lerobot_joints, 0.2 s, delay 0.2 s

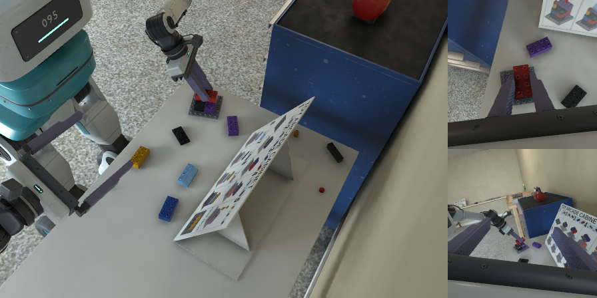R joints 32 49 -2 97 -48 81 -32, 456 -199 1127, 11 99 -7, 92 -13 -37, 128. L joints 41 52 -54 135 -145 103 82, 426 246 842, 46 16 -87, 33 -94 0, 31. Torso joints 320. Base. Camera 893 -520 1824, -26 51 -82, 86 50 4
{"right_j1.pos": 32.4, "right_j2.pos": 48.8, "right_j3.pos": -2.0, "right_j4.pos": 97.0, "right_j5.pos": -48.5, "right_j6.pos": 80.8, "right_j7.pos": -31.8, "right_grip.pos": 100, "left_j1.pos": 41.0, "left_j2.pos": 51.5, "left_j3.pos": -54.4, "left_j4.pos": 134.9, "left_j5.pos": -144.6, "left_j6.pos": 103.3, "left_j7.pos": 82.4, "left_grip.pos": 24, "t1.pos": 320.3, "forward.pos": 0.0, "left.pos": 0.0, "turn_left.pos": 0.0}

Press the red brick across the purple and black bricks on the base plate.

{"right_j1.pos": 32.2, "right_j2.pos": 48.8, "right_j3.pos": -1.9, "right_j4.pos": 97.0, "right_j5.pos": -48.5, "right_j6.pos": 80.7, "right_j7.pos": -31.9, "right_grip.pos": 100, "left_j1.pos": 41.1, "left_j2.pos": 52.1, "left_j3.pos": -58.5, "left_j4.pos": 134.4, "left_j5.pos": -146.5, "left_j6.pos": 101.1, "left_j7.pos": 84.9, "left_grip.pos": 0, "t1.pos": 320.9, "forward.pos": 0.0, "left.pos": 0.0, "turn_left.pos": 0.0}
